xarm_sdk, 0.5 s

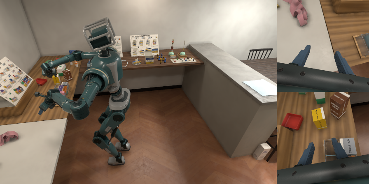R 608 -136 977, 26 -59 -77, -92 -39 -1, 48. L 411 348 994, 63 -9 -77, -14 -99 0, 66. Base. Camera -323 1165 1776, 6 -81 -58, -100 -8 1
right.set_servo_cartesian([608.3, -135.6, 976.9, -179.0, -39.8, -67.8])
right.set_gripper_position(371)
left.set_servo_cartesian([411.1, 348.4, 993.6, -179.7, -39.6, -8.5])
left.set_gripper_position(511)
base.move(0.0, 0.0, 0.0)

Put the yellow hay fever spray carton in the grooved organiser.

right.set_servo_cartesian([608.3, -135.5, 976.8, -179.0, -39.8, -67.7])
left.set_servo_cartesian([411.1, 348.7, 993.4, -179.7, -39.6, -8.5])
base.move(19.4, -32.3, 2.9)
